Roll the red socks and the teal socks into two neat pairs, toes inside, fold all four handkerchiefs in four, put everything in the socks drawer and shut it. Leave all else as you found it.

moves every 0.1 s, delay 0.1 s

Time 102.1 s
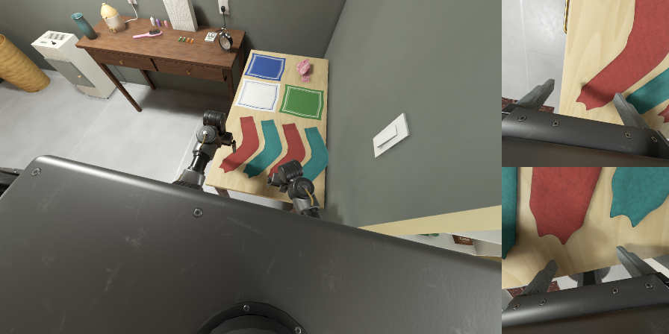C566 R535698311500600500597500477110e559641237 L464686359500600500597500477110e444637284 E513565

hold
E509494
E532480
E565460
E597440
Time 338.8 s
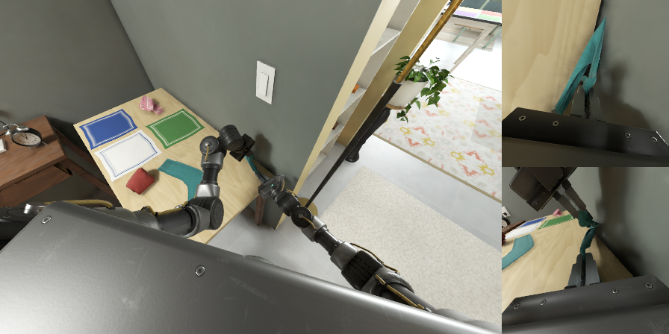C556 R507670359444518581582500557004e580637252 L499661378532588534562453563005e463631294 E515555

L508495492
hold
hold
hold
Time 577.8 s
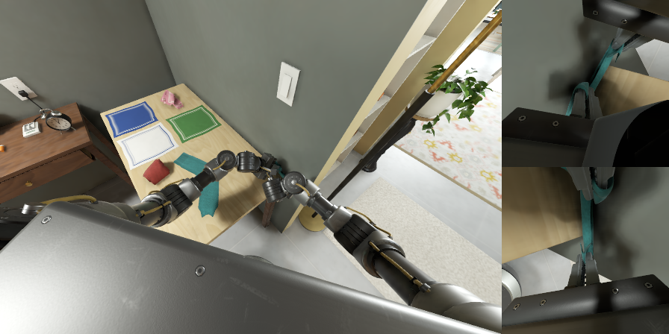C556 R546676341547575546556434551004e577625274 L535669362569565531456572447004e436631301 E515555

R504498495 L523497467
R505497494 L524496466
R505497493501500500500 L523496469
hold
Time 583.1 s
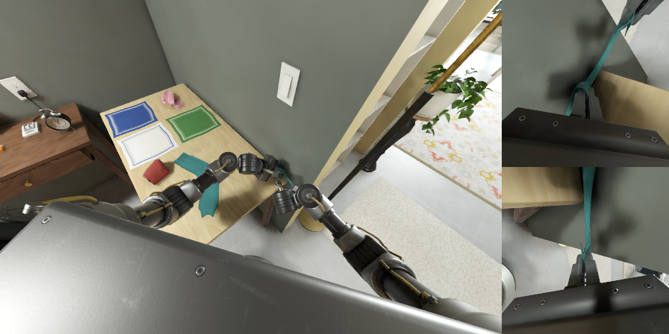C556 R554675332548575545554434552004e582631265 L537669359570565530455573448004e437632299 E515555

R495499505501500502500 L525496464
R498498501 L524496464
R500498498 L522496467
hold
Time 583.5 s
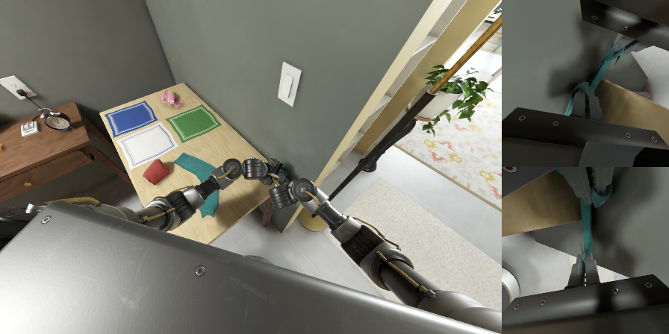C556 R551676336547575546556434551004e581629268 L540669355568565533457572446004e439633297 E515555

L519496471
hold
hold
R511497484499500498500 L512496480
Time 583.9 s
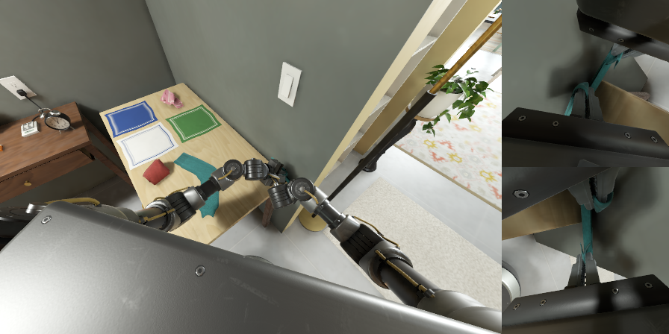C556 R551676336547575546556434551004e581629268 L540669355568565533457572446004e439633296 E515555

R519498474498501497500 L504496490
R524499469497502496500 L498496497
R525499469496503495500 L495496503
R524500472495503494500 L493497506
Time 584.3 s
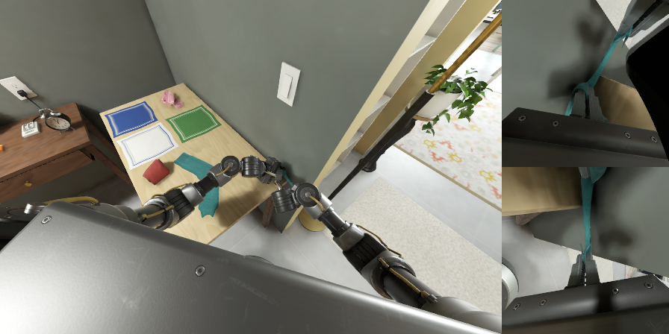C556 R555675330548575545555434552004e583633260 L537669359571565529455573448004e436631302 E515555

R523502473495504494500 L492498508
R522503475495505494500 L494497506
R520503476 L497497502
R518503480
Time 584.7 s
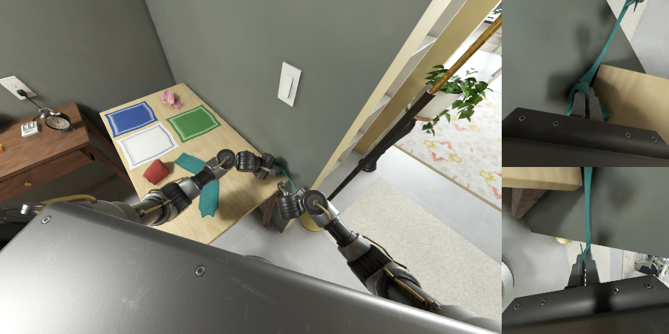C556 R559674325550575544552433553004e585635254 L534669362572564526454573449004e435629304 E515555

hold
L502497497
hold
hold
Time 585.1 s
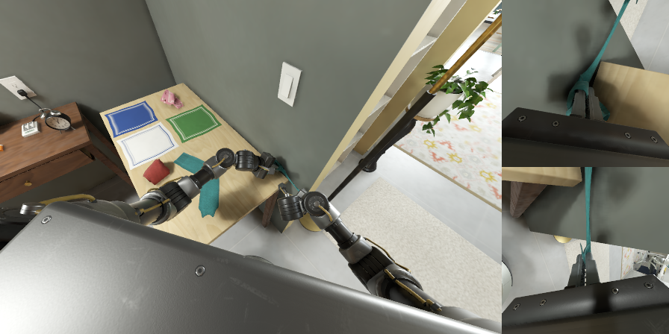C556 R560674324550574544552433553004e586635254 L533669363572564526454573449004e435629304 E515555

R507504493497504498500
R499504504499503500500
R493503510500503501500
R490502513501502502500
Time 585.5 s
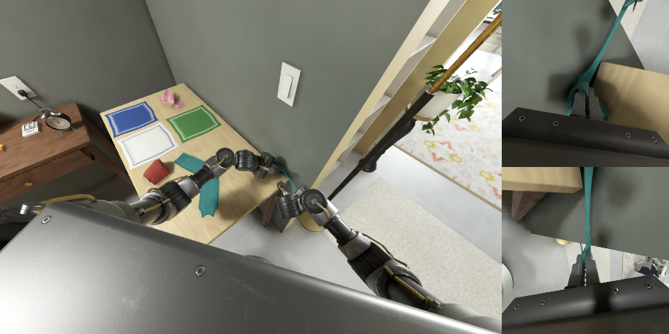C556 R557675329549575545554433552004e584632261 L533668364572564527454573449004e434629305 E515555

R489501513501500502500
R491501511500499502500 L500499499
R495501505
R498500501500500500500 L499499499
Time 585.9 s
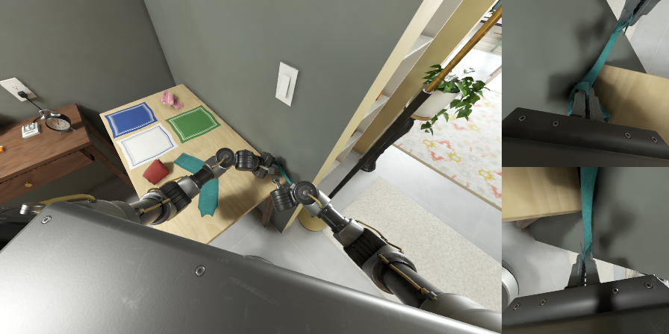C555 R552675336546575547556434551004e582629268 L532668364572564527454573449004e434629306 E515555

hold
hold
hold
R502500498 L501500499
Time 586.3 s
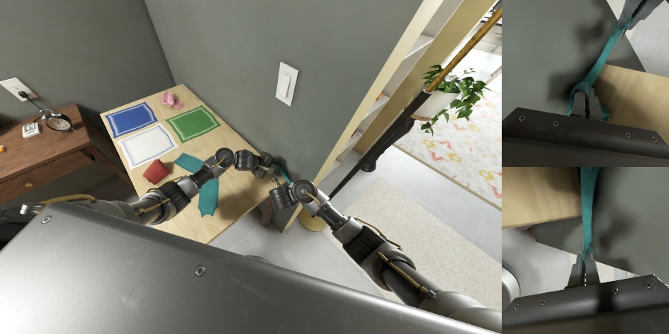C555 R551675336546575547556434550004e582629269 L532668364572564527454573450004e433629306 E515555

hold
L501501500
L500502502
hold
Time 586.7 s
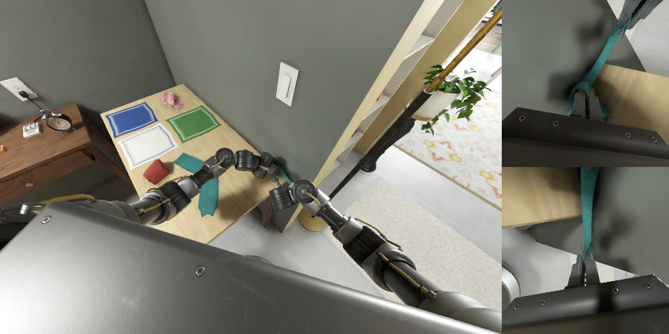C555 R551675336546575547556434550004e582629269 L532669364572564527454573450004e434629306 E515555

R502500498
hold
hold
hold
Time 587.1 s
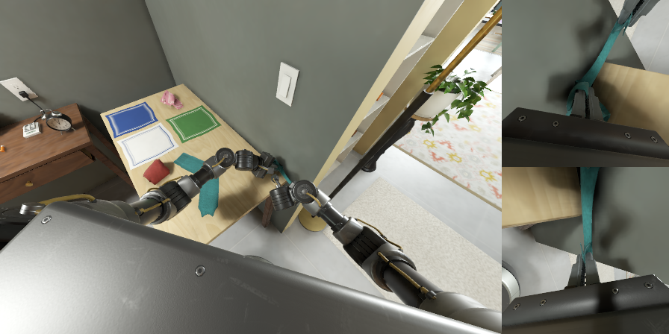C555 R551675336546575547556434550004e582629268 L532669365572564527454573450004e434629306 E515555

hold
R501501499 L500501500
Re497496501 Le503499497
Re499490504 Le503495496
Re502482507 Le503490496
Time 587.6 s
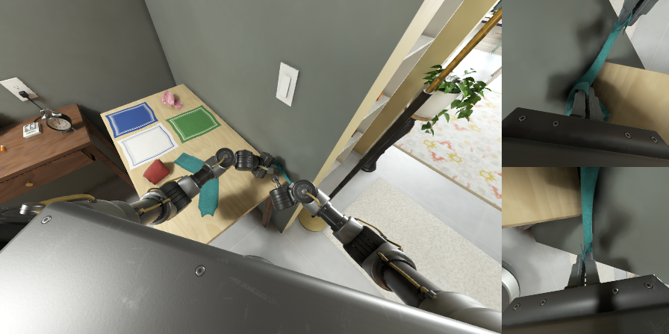C555 R551676336546575547556434550004e582628269 L532670365572564527454573450004e434629305 E515555

Re504476510 L501500499e502487496
R501501498e504473511 Le503484496
Re504470512 Le503483496
Re502470512 Le504482496
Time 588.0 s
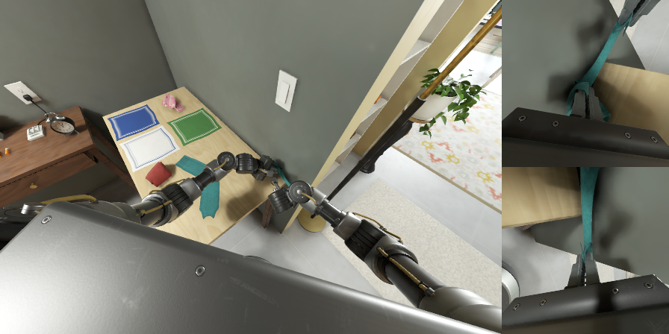C555 R551683336546575547556434550004e583624275 L532677365572564527454573450004e436629304 E515555

Re500472511 Le504483497
Re499476509 Le503484498
R501500499e499481507 L500499499e503487498
Re498487504 Le502490499
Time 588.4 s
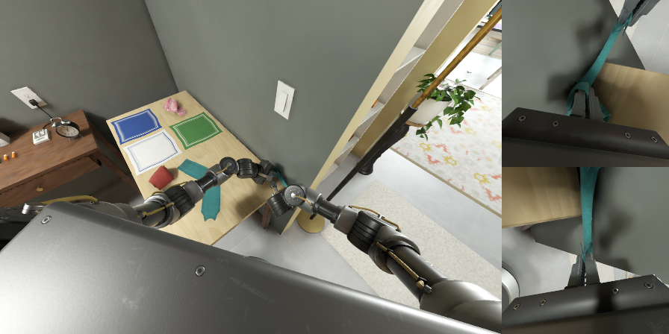C555 R551690336546575547556434550004e584622278 L532684365572564527454573450004e437631303 E515555

R502500498
hold
hold
R501500498
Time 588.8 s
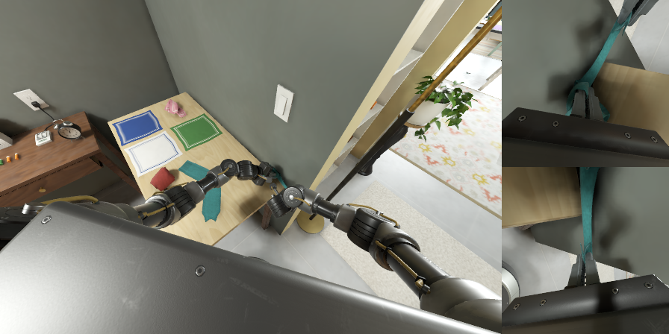C555 R551692336546575547556434550004e583621280 L532686365572564527454573450004e438631303 E515555

hold
hold
L509498489
R501500497 L517498478
R501500497499500500500 L521498472
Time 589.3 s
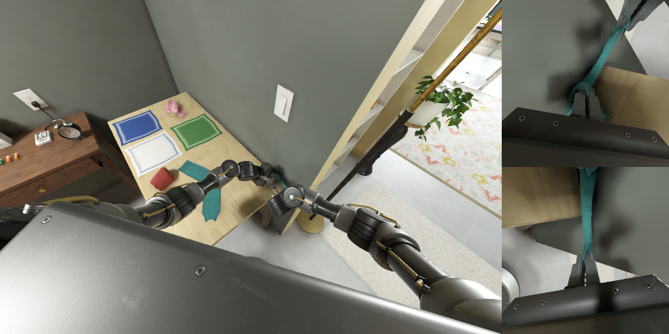C555 R551692336546575547556434550004e584621279 L535686361572564527454573449004e439632300 E515555

R502500496 L521498471
L522497469
R502499496499500499500 L523497467
L523496466
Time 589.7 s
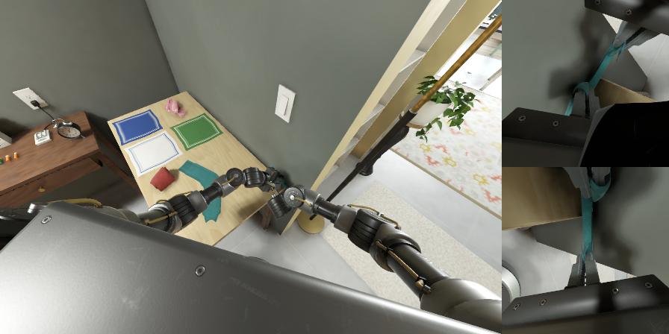C556 R552693334546576546556435551004e585621277 L540686355569565532456573447004e441635293 E515555

R503498493 L524496466
R504498493500500500500 L522496467
hold
hold
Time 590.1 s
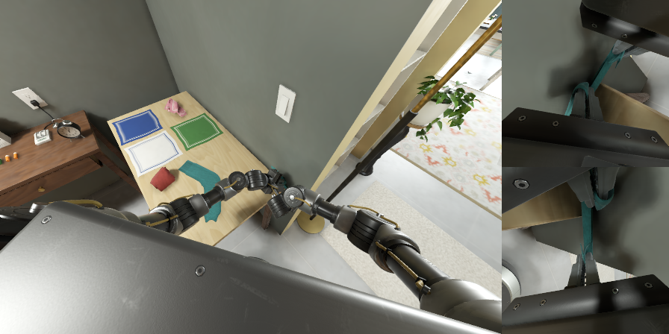C556 R552693334546576546557435551004e584621276 L541686354568565533457573447004e442636292 E515555

hold
L518496471
R506497491 L516496474
R513497482498501498500 L510496482
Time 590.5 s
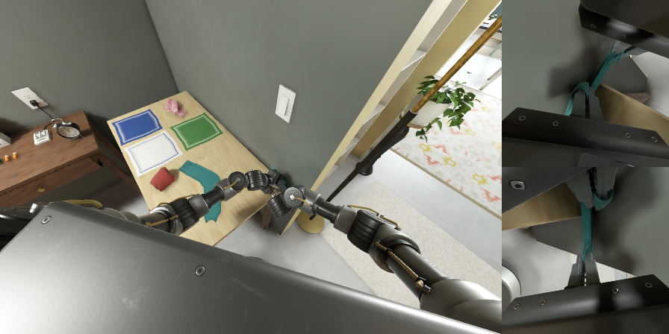C556 R552693334546576546557435551004e585622276 L541686354568565533456573447004e442636292 E515555

R519498474497502496500 L502496491
R523499469496502495500 L496497499
R524500470496502495500 L493497504
R524502472495503494500 L492497507
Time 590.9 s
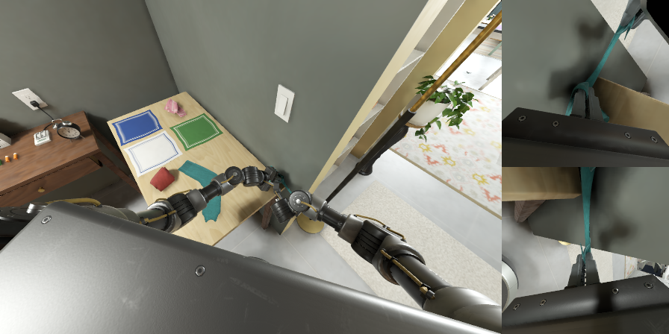C556 R557691327549576544555434552004e589626269 L537685358571564528454573449004e439633298 E515555

R523503473495504494500 L492498508
R521505474495504494500 L494498506
R520505476495504495500 L497497502
hold
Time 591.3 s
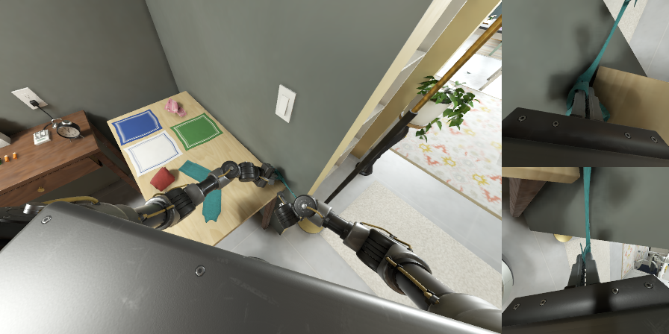C556 R561691323551575543553433553004e591628264 L534686361572564526454573449004e438632300 E515555

L502497497
hold
hold
hold
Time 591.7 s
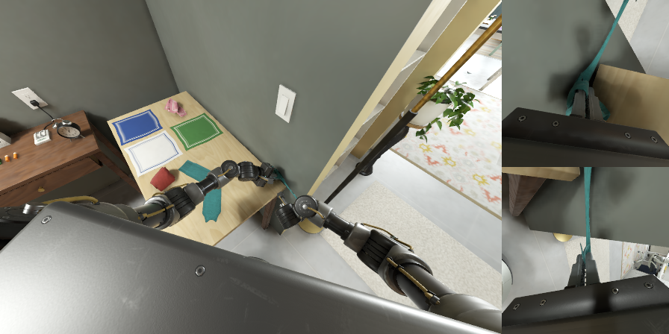C556 R561691323551575543553434553004e592628264 L534686361572564526454573449004e438632300 E515555

R516505481 L504496496
R514505484496505497500 L506496492
R507506492497504498500 L514497482
R500506500498503500500 L522498472
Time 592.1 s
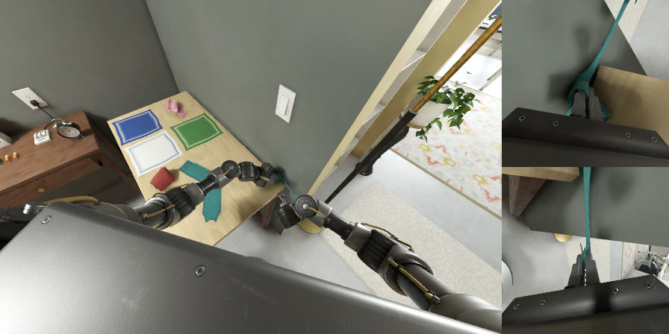C556 R560691324550575544553434553004e591627266 L536685359572564526454573449004e439632299 E515555

R495505505499502501500e487494513 L525497467
R493503508500501502500 L524497466
R492502508501501502500 L525498464
R494501506501500502500 L527498461
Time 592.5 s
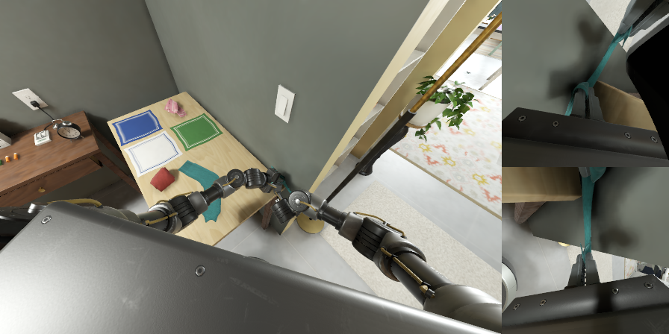C556 R556693330548575545556434551004e587623273 L541686354569565532456573447004e442635292 E515555

R496499502 L527497460
R499498499 L525496463
hold
hold
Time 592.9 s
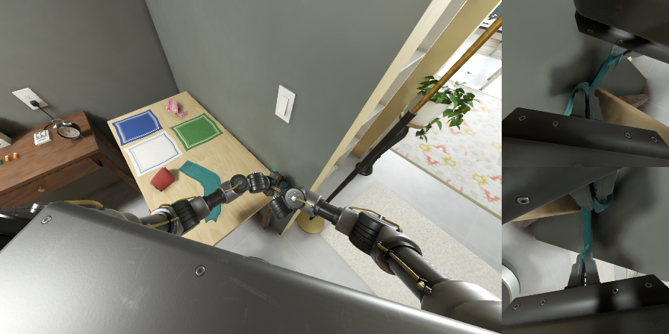C556 R553693332547576545556435551004e585622275 L543686351568565534457572446004e443636290 E515555

hold
L521495468
R505498493
R510498486499500499500 L516495474e504500499
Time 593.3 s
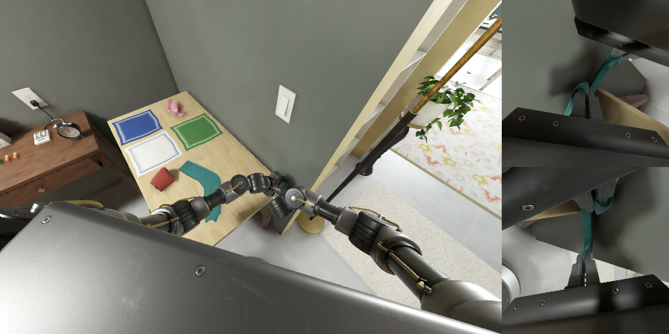C556 R554693332547576545556435551004e586622275 L543686351568565534457572446004e443636290 E515555

R518498476498501497500 L508496483
R523498469497502496500 L502496492
R525499467496502495500 L497496499
R525501469496502495500 L494496503
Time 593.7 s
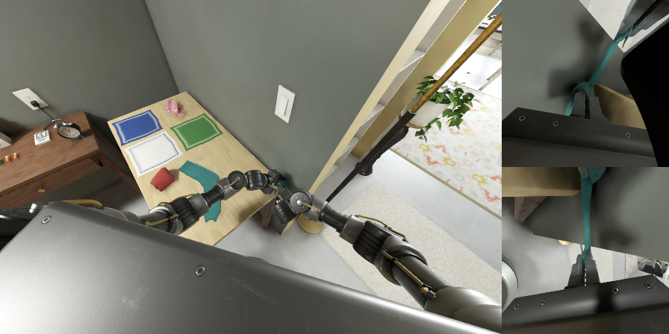C556 R558692326549576544555435551004e588625270 L541686354570565530455573448004e442636293 E515555

R524503471495503494500 L492497506
R523504473 L494498505
R521504475495505495500 L497497502
R519505477 L499497500
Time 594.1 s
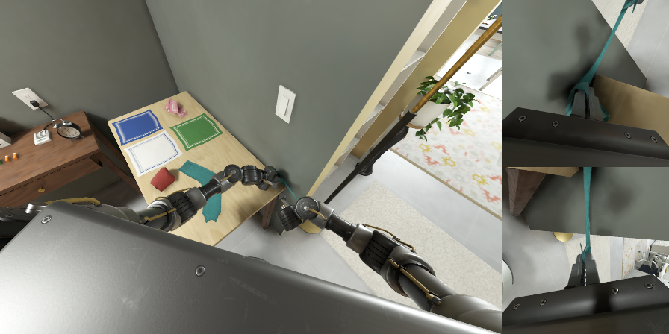C556 R562691321550575544553434553004e593628263 L538686357572564526454573449004e440633297 E515555

hold
hold
hold
R515505481495505496500
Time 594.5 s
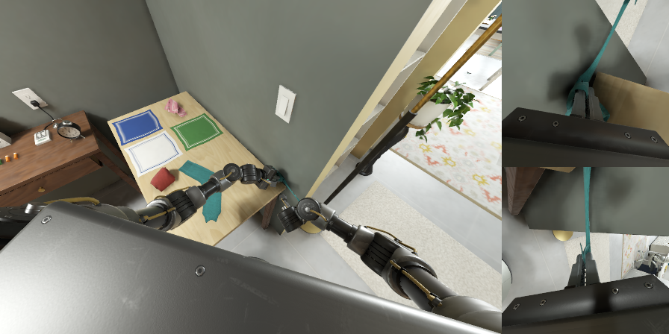C556 R563691320551575543553433553004e594629262 L537686358572564526454573449004e440633298 E515555

hold
hold
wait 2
L504496494
L504495493
